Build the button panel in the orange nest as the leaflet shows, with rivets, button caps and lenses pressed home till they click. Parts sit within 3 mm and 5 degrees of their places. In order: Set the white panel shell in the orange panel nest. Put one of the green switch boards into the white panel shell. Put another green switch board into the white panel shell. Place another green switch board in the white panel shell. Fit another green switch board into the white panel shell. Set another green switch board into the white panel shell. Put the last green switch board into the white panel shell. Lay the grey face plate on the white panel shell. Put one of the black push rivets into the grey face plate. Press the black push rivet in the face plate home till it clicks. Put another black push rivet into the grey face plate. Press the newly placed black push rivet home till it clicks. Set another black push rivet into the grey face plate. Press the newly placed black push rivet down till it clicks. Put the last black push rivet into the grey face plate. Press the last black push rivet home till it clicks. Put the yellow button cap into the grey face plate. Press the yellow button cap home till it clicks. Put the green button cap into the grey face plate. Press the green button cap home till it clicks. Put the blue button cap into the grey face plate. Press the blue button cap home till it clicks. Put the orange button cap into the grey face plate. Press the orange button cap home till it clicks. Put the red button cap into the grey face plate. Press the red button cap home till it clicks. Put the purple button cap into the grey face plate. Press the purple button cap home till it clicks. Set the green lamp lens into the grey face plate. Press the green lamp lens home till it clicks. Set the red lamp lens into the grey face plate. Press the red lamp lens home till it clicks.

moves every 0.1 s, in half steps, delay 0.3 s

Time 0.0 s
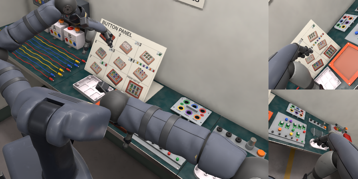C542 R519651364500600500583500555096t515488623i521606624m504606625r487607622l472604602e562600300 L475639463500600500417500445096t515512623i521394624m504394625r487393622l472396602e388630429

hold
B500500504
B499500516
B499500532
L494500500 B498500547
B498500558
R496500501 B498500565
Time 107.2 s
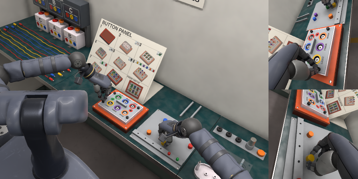C542 R548715409500600500456500590008t515530624i515562626m507544574r490540566l479539559e596664316 L479702457500600500400500498000t514457624i517447626m506457569r490459561l479460555e381658432

Rr500501498
hold
R501500498 L498498501
R501488498 L487494519499506496500
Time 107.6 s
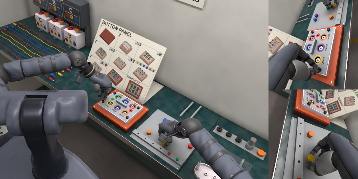C542 R548715409500600500456500590007t515530624i516561626m507544570r490540562l479539556e596664316 L479701457500600500400500498000t514457624i516447626m506457569r490459561l479460555e381657432

R498472499 L474488539501514490500i501505498
R492452506500504500500 L458492559499516487500t501496498
R484436512500506500500 L447496577499516489500
R463438530500506500500 L444500583499518489500i501505499
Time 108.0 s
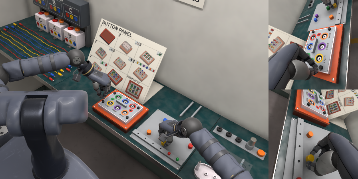C542 R548713408500600500456500590007t515530624i516561626m507544569r490541561l479540556e596664316 L478700460502600499400502501000t514457624i516447626m506457569r490459561l479460555e381658431

R443450545500508500500e482474570 L449502578499518489500
R429470558500508500500e475476582 L459506562499518489500
R424488563500508500500 L470506544501516490500e520504509
R420496562500508500500 L484504521502510494500
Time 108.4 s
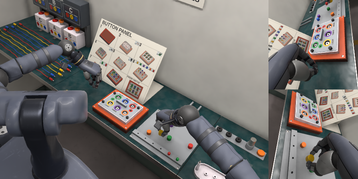C542 R542700413500600500459500591007t515530624i516561626m507544569r490541561l479540556e595660321 L467699476511599497402511514000t514457624i517446626m506457569r490459561l479460555e380660431

R420498560500508500500 L497498505t502496499i501504499
R420500560500510500500 L501500498500500500500
R420500562502510499500
R422502562502508499500
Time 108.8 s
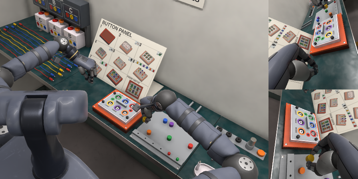C542 R525698427500600499465500594007t515530624i516561626m507544569r490541561l479540556e587656341 L461700484517598496404517524000t514458624i517447626m506457569r490459561l479460555e384662433

R422500562500508500500e430494571 Lt501496498
R420500562500508500500e426490563
R422502561502508501500t501505499m500500499l500500499e423492557 Li500503498
R433506553502508501500 L500500500t501496499
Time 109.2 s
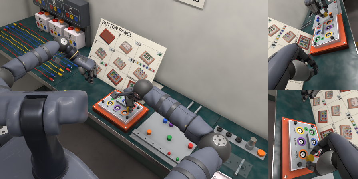C542 R508698441500600499472501596007t515530624i516561626m507544569r490541561l479540556e574655359 L462700484517598496404518523000t514458624i517447626m506457569r490459561l479460555e384662433

R445510544502508501500
R466516526502506501500 Lt501497499
R485520511
R498514501502502501500
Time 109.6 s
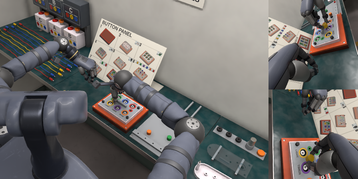C542 R492699454500600499478501598007t515531624i516561626m507544568r490541561l479540555e557654372 L461700484517598496404517523000t514458624i517447625m506457569r490459561l479460555e384662433

hold
Li501503500
hold
Rt500504499i500496499
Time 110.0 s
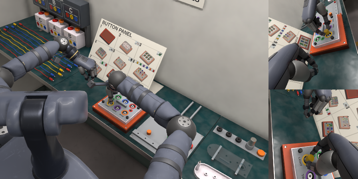C542 R488702456500600500480500598007t515531624i516561626m507544568r490541561l479540555e551656375 L462700484517598496404517523000t514458623i517447625m506457569r490459561l479460555e384662433

R500502500 Li500503499
R500508500m500500501
R500514500499500502500
R500514500t500503499i500497499
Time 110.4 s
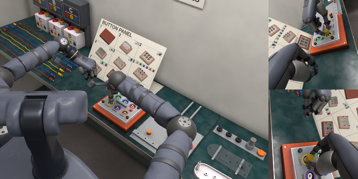C542 R488702456500600500480500598007t515531624i516561626m507544568r490541561l479540555e551656375 L462700484517598496404517523000t514458623i518447626m506457569r490459561l479460555e384662433

R502510501t500501500i500499500m500500499
R502506501t500499500i500501500m500500499
Rt500498500i500502500
Rt500497500i500503500
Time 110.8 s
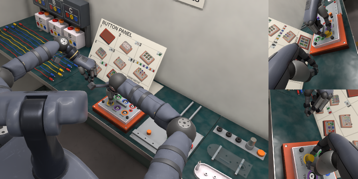C542 R488705456499600500480500598007t515530624i515562626m507544569r490541561l479540555e551658375 L462700484517598496404517523000t514458623i517447626m506457569r490459561l479460555e384662433

Rt500496500i499505500
Rt500497500i499505500m500500502r500500502l500500502
Rl500499503
R501498498r500499503 L503498497500498500500
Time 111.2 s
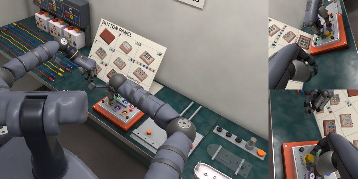C542 R489705456499600500480500598011t515528624i515564626m507544568r490541561l479540555e551658375 L462700484517598496404517523000t514458623i517447626m506457569r490459561l479460555e384662433

R499484498m499500502r500500502l501499502 L512494487501494504500
R503470497r500500502 L525490474500490508500
R527468482m500500502r500500502l500500502 L544488458502486509500
R557472465500502500500m500500502l500500501e555480471 L558492443502486509500e493498496
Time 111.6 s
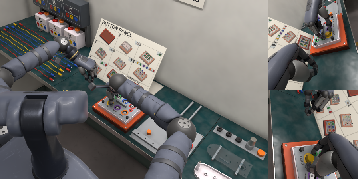C542 R489705456499600500480500598016t515526624i515568626m507544570r490540564l478539558e551658375 L462700484517599496404517522000t514458623i517447626m506457569r490459561l479460555e384662433

R578482452500504500500m500500502 L567496431502486509500e501484502
R591494443m500500502 L573500426500486508500
R594498442498502499500i500499499 L567502431500486508500
R594500442498502499500 L559504439500488508500
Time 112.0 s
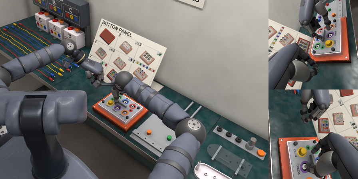C542 R497698451500600501481499598016t515525624i515569626m506544572r490540566l478539559e558654372 L472698473510599498401510513000t514458623i517447626m506457569r490459561l479460555e382661432

R592500441498502499500e569500425 L544508456500488508500
R591500443500504500500e564496421 L528512470500486508500
R593500443e558500418 L514506485501492504500
R594502442498502499500e551504416 L503502495
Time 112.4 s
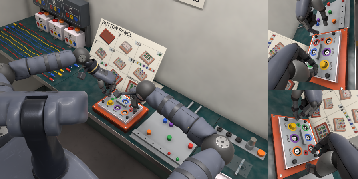C542 R515698440500600500483500599015t515525624i515568625m506544574r490540566l479539559e575655357 L485699460504600499400504504000t514458623i517447626m506457569r490459561l479460555e386657434

R593502443498502499500e545504413 L501500498500500500500
R591508445498504499500e537504414 L500500500
R579526450
R564544459500502500500
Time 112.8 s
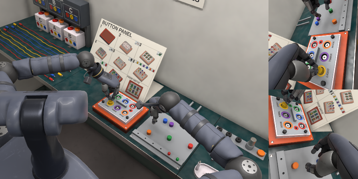C542 R536698427500600500485500599015t515525624i515568625m506544574r490540566l479539559e589655338 L489700456500600500400500498000t514458623i517447626m506457569r490459561l479460555e389656435

R539548475500502500500
R517542490500502500500
R502524499
hold
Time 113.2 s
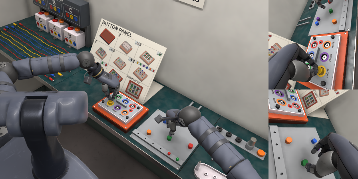C542 R555705415500600500488500599015t515525624i515568625m506544574r490540566l479539559e595658321 L489700456500600500400500498000t514458623i517447626m506457569r490459561l479460555e389656435

hold
hold
R499502502 L496506499
R499506502 L494514500
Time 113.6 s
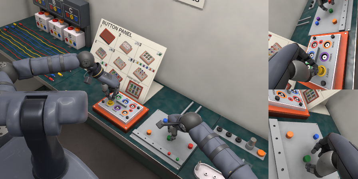C542 R555709414500600500489500599015t515525624i515568625m506544574r490540566l479539559e596661318 L489700456500600500400500498000t514458623i517447626m506457569r490459561l479460555e389656435

R499508502 L496520501
R499508502 L498522499
R499508502 L498530499
R501510504 L498538501
R501512504 L498538501t501495499i500503499
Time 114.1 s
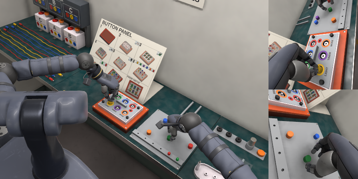C542 R555710415500600500489500599015t515525624i515568625m506544574r490540566l479539559e595661319 L488702456501600500400501498000t514458623i517447626m506457569r490459561l479460555e388657435

R503514505t500504500i500497500 L498536501
R503516505t500505500i500496500 L498522501
R503514505t500505500 L498506501i500504499
R501508504t500504500i500496500 L498494501t502495499
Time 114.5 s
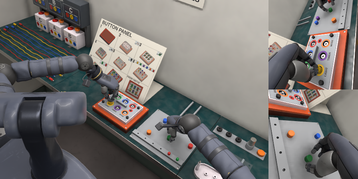C542 R555712414500600501488499599015t515525624i515568625m506544574r490540566l479539559e595662319 L488703456502600501400502498000t514459624i517448626m506457569r490459561l479460555e388658435

R499502502t500501500i500499500 L498484501
Rt500504499i500496499m500500498r500500498l500500498 L498484499t502495499i501505498
R501500498m500500497r500500497 Lt502494499
Rm500500497r500500497l501500497
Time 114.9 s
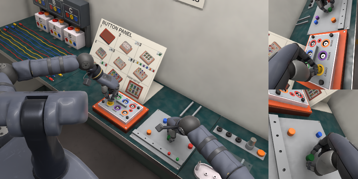C542 R555715415500600500489500599008t515531624i515564625m506544574r490540566l479539559e595663319 L488702456500600500400500498000t514458624i516447626m506457569r490459561l479460555e388658435

Rm500500497r500500497l501501498
Rm500500497r500501498
Rl500501499
R500498500r500501499 L498498501t501496498
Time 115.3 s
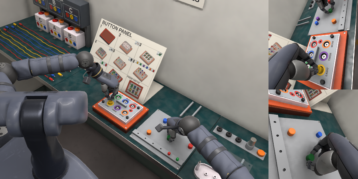C542 R555715415500600500489500599007t515532624i515563625m507544571r490540563l479539557e595663319 L488700456500600500400500498000t514457624i517447626m506457569r490459561l479460555e388657435

R500488500 L486492515499506496500
R498472501 L472488530500512494500i501505498e483498494
R492450506 L456490544500512492500e476502490
R482436514498498499500 L444494558498512491500i501504499e478508490
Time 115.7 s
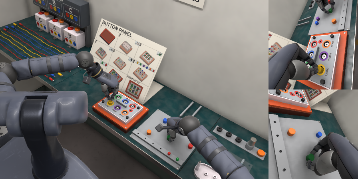C542 R555715415500600500489500599007t515532624i515563625m507544569r490541561l479540556e595663319 L488700456500600500400500498000t514457624i517446626m506457569r490459561l479460555e388657435

R463438532e488468546 L435500566498514491500t501496499e480508491
R443452551500498500500e480470569 L434502570498514491500
R430472563500496500500 L437502568498514491500t501497499
R425488565 L443506560501514490500
